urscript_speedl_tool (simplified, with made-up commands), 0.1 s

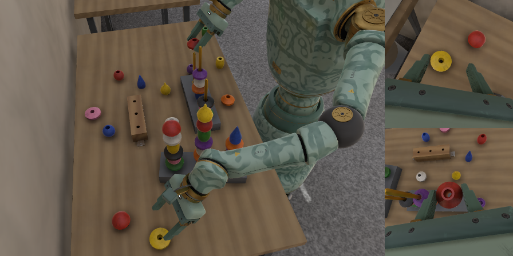R 5 613 853, -59 77 -25, -38 1 92, 49. L -76 748 298, -58 77 -26, -41 1 91, 74. Base. Camera 826, 0 78 62, 100 0 0

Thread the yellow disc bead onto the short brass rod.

right: speedl(in_tool([0.000, 0.000, 0.000, 0.00, 0.00, 0.00]), a=5)
right: rq_move(146)
left: speedl(in_tool([-0.062, -0.054, 0.064, -0.15, -0.01, 0.18]), a=5)
left: rq_move(83)
set_base([0.000, 0.000, 0.00])
